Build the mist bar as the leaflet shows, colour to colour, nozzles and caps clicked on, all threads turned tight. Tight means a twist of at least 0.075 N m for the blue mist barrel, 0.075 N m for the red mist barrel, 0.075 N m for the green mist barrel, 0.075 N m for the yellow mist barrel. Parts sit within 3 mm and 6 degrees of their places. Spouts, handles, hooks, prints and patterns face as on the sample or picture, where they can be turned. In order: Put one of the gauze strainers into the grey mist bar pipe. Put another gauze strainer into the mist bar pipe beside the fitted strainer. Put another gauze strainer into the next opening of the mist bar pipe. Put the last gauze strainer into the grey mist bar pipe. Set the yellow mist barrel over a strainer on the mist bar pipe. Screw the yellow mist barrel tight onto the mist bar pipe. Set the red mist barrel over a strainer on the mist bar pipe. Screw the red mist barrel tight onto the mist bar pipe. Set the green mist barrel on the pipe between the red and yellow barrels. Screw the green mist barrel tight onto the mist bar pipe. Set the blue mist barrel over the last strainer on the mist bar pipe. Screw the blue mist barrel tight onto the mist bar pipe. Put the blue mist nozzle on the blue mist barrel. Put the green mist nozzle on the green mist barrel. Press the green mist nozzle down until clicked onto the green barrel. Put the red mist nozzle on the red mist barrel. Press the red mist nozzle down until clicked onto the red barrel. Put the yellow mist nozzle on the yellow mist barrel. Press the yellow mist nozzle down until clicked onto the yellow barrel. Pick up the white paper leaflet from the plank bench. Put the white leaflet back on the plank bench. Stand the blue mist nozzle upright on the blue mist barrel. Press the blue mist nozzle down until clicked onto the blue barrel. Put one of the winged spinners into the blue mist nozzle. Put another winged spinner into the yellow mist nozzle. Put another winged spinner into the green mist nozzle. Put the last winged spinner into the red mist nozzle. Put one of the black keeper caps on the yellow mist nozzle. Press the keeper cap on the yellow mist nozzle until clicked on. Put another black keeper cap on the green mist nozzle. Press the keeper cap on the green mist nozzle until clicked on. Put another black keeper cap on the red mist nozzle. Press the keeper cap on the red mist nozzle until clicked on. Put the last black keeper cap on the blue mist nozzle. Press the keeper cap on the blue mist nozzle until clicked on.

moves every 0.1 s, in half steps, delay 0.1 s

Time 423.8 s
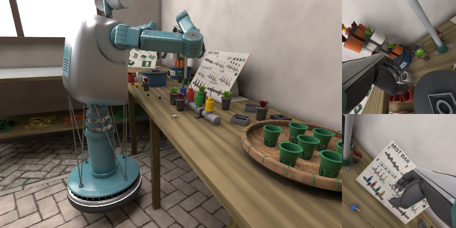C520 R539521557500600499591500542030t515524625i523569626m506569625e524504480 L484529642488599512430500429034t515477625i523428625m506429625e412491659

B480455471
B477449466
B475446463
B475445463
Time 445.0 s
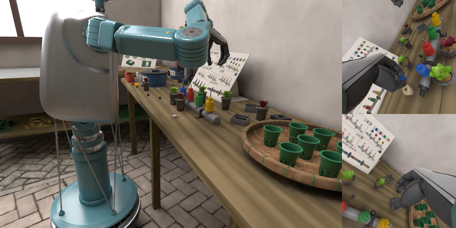C520 R547521469500600500598500521030t515524625i523569626m506569625e515504398 L518547520500600500405500531009t515465624i524439625m506442625e456497590

L491468434500532500500
L495490458498520501500
L499512487
L500516500
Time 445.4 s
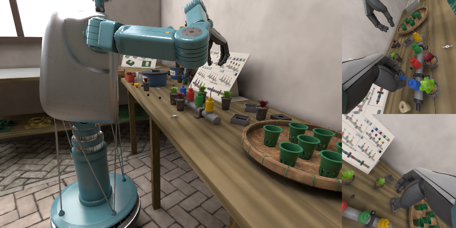C520 R547521469500600500598500521030t515524625i523569626m506569625e515504398 L516542509500600500413499549009t515465624i524439625m506442625e460496585

hold
hold
hold
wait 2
L500516504t502479492i498512495m500508496
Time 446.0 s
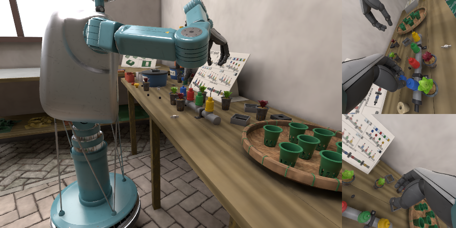C520 R547521469500600500598500521030t515524625i523569626m506569625e515504398 L516544509499600500413500549009t515465624i524439625m506442625e460497586

L502532506497500499500t503477491i498513495m500510496
L503532505t503476490i498514495m500510495
L501524502498502501500
L500518500500516500500m499510495e498502504
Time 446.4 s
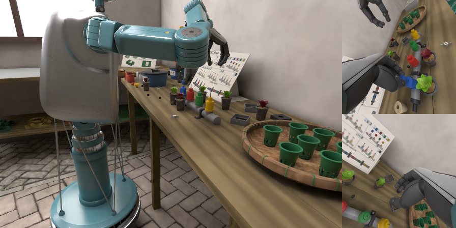C520 R547521469500600500598500521030t515524625i523569626m506569625e515504398 L517550510499600499413500549008t515464624i525440625m507442625e459501586

L500516500500530500500
L501514502500536500500
L501516502500536500500
L499518503500538500500
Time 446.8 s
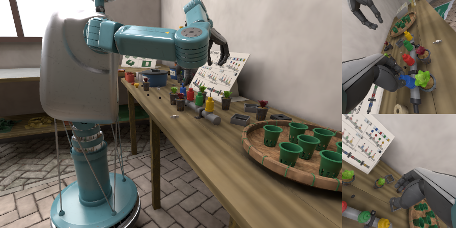C520 R547521469500600500598500521030t515524625i523569626m506569625e515504398 L517552510499600499425500566007t515464623i525439625m506443624e458502587

L499518503500536500500
L498516501501522502500t503478491i496515494
hold
hold
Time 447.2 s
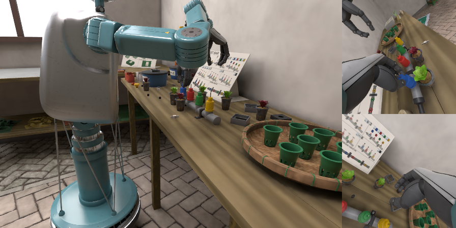C520 R547521469500600500598500521030t515524625i523569626m506569625e515505398 L517553510500600498440501580007t515464623i524439625m506443624e459503587

L498510501t502483494i498512496m500507497
L498508501t501494498i500504499m500502499
L498504501t500501500i500499500m500499500
L498502501t500501500m500499500
Lt500502500i499499500m500499500
L497500499t500502500i500498500m500498500
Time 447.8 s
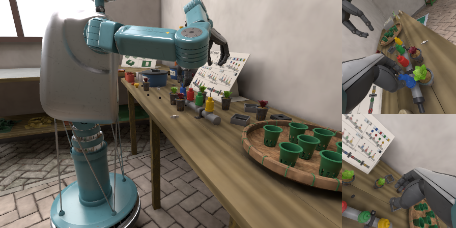C520 R547521469500600500598500521030t515524625i523569626m506569625e515505398 L517553510499600499440500580012t515466624i524436626m506441624e459503587

L498494497502494499500t500504500i500496500m500496500
L498486497503488498500m500496500
L498484497502486499500t500502500i500499500m500497500
L499486498500488500500t500501500i500501500m500498500
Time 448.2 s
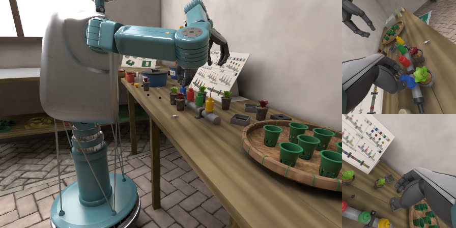C520 R547521469500600500598500521030t515524625i523569626m506569625e515505398 L516551510500600500435500576019t515469624i524433626m506437624e459501587

L500490500499492498500t500502501
Lm501498501
hold
Lt500501500
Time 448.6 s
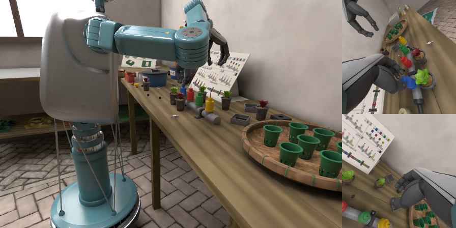C520 R547521469500600500598500521030t515524625i523569626m506569625e515505398 L516550510501600500432500573022t515471624i524434626m506435625e459501587

Lt500497500i500504500m500502500
Lt500495500i500506500m500505500
Li499506500
Lt500495500i499505500m500505500
Lt501496499i499503499m500501499
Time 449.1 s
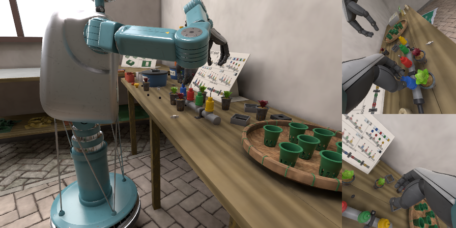C520 R547521469500600500598500521030t515524625i523569626m506569625e515505398 L517550510500600500432500573012t515467624i524440626m506439625e459501587

Lt501494498i500504498m500502499
Lt501494498i500505498m500503499
Lt500496499
Lt500496499
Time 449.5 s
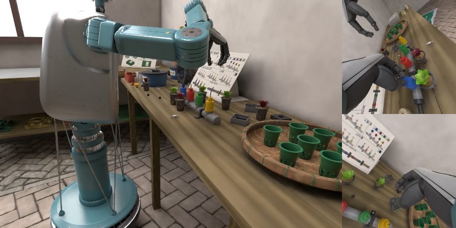C520 R547521469500600500598500521030t515524625i523569626m506569625e515505398 L517550510501600500432501573004t516461623i524444624m506441625e459501587

Lt500496499i499502500m500503499
Lt500495499i499502500m500504499
Lt500495498i499503499m500504498
Lt500494498m499505498
L500504500t500495498m499504498
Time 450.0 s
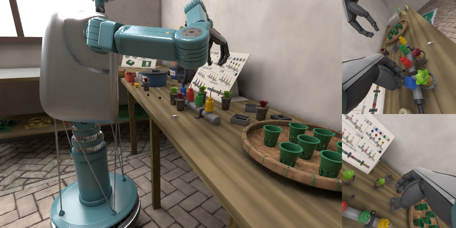C520 R547521469500600500598500521030t515524625i523569626m506569625e515505398 L517550510501600500432501573002t516460623i523445624m507441625e459501587

L501506502501500502500t500496499
L499508503t500497499i500502500m500503499
L499512503e500498500
L499518503t500498500
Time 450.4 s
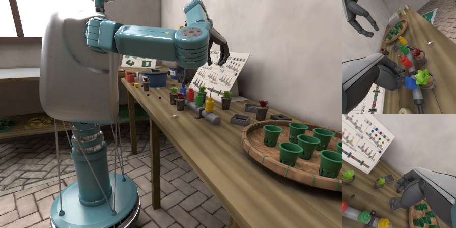C520 R547521469500600500598500521030t515524625i523569626m506569625e515505398 L517550510500600500432500573001t516460623i523445625m506442625e459500587

L499522503t500499500
Li500501500m500502499
Lt500501500
Li500499500m500501500
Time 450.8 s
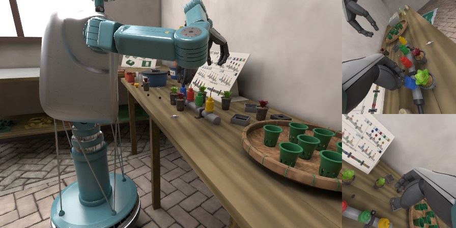C520 R547521469500600500598500521030t515524625i523569626m506569625e515505398 L517550510501600500432501573001t516460623i524446625m506442625e459500587

Lt500502501
Lt500500501
L500522504503500508500t500498500i499501500m500502499
L503526505503500512500
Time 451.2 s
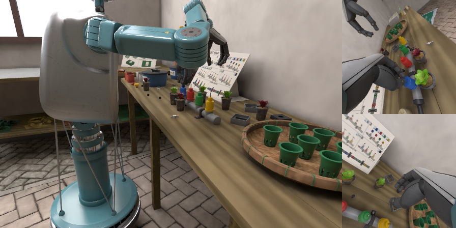C520 R547521469500600500598500521030t515524625i523569626m506569625e515505398 L516550510500600500432500573001t516460623i524445624m506442625e459500587

L503530505504500514500t500499500
L502530503503500512500i500501500
L500530504504500510500t500501500
L500534507503500508500m500501500
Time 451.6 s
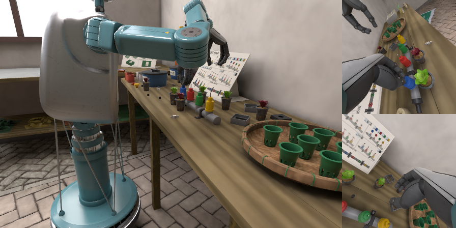C520 R547521469500600500598500521030t515524625i523569626m506569625e515504398 L517551509493600501432495574001t516460623i523446625m506442625e461500584

Li500499500
Lt500498500i499500500m500502500
Lt500496499i499501500m500503499
Lt500494499i499502500
L499532506
L499526506503500501500t500499500i500498500m500500499
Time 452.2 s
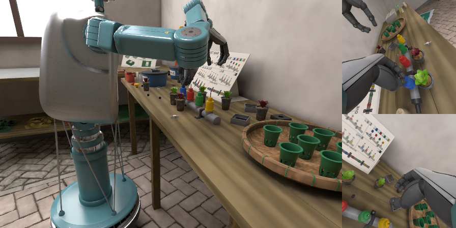C520 R547521469500600500598500521030t515524625i523569626m506569625e515505398 L517551509491600500433494574001t516461623i523446624m506442625e461500584

L499518506503500498500t500509501i501490501m501493500
L498510504502500496500t499516501i501486501m501488500
L499504503500500496500t499518502i501484502
L500494500498500494500t500512501i500487501
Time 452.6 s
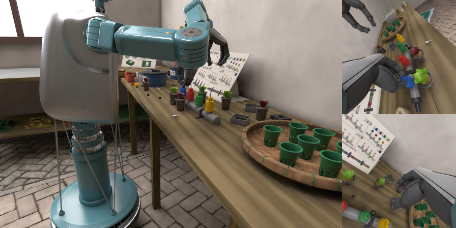C520 R547522469500600500598500521030t515524625i523569626m506569625e515505398 L517552510493600501432495574026t515473624i524433625m507432625e460501585

L497486499499500491500t500504500i500496500
L497478499
L500468504t500499500i500502500
L496458524500502500500
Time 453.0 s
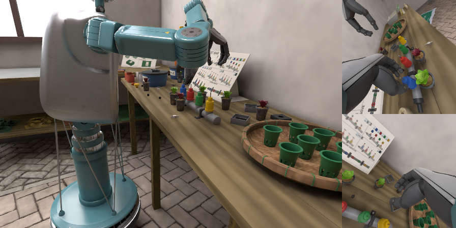C520 R547521469500600500598500521030t515524625i523569626m506569625e515504398 L517548510497600501432498574033t515477624i524429625m507430625e459499586

L489452550500506500500e471474533
L482464576500508500500e455482548
L477478595500510500500e441496556
L476488603498510501500e436506555
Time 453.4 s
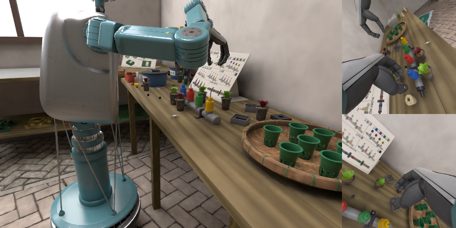C520 R547521469500600500598500521030t515524625i523569626m506569625e515505398 L513540525498600501436498577032t515477624i524430626m507430625e450495596

L477492605499510503500
L477496605501510502500
L477498605500510500500
L474500604500510500500
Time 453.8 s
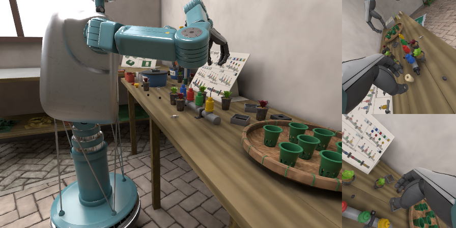C520 R547521469500600500598500521030t515524625i523569626m506569625e515505398 L508538548498600500442498582032t515477624i524430626m507430625e437498605

L477502605500510500500e447502524
L477504605501510502500
L477502605503510501500
L478506599502510499500
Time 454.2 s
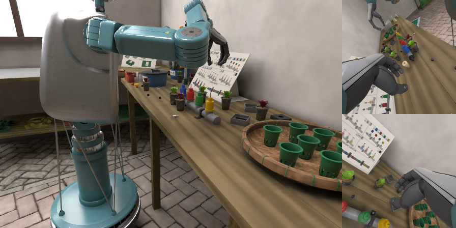C520 R547521469500600500598500521030t515524625i523569626m506569625e515504398 L503539568497600501448498585032t515477624i524430626m507430625e428498609

L480506588500508500500
L487504554501506502500
hold
L500502500
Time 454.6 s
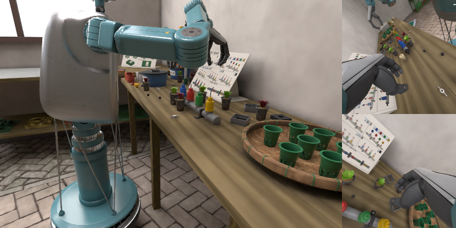C520 R547521469500600500598500521030t515524625i523569626m506569625e515504398 L500539583498600501453498588032t515477624i524430626m507430625e423500611

hold
hold
hold
B500503500
B501512500
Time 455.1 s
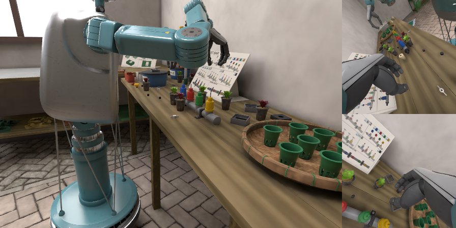C520 R547521469500600500598500521030t515524625i523569626m506569625e515504398 L500540583497600501452498588032t515477624i524430626m507430625e423500611

B503525500
B504538500
B505548500
L499500503 B505555500
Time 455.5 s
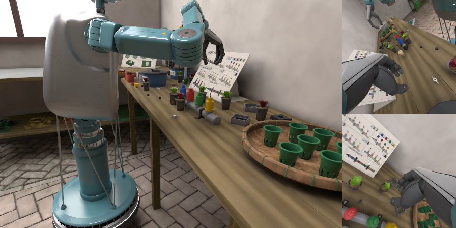C520 R543521485500600500598500521030t515524625i523569626m506569625e511505414 L496540598497600501452498588032t515477624i524430626m507430625e418500626

B505559499
B506561499
B506559500
B505554500
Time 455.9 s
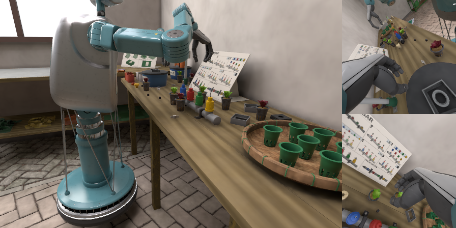C520 R535521511500600500598500520030t515524625i523569626m506569625e503504439 L488540624497600501453498588032t515477624i524430626m507430625e411500652

B505547500
B504538500
B503527500
B501514500
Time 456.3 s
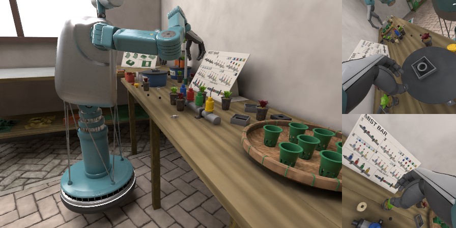C520 R530521528500600500598500520030t515524625i523569626m506569625e498504457 L483540642498600501453498588032t515477624i524430626m507430625e406500669

hold
hold
hold
hold
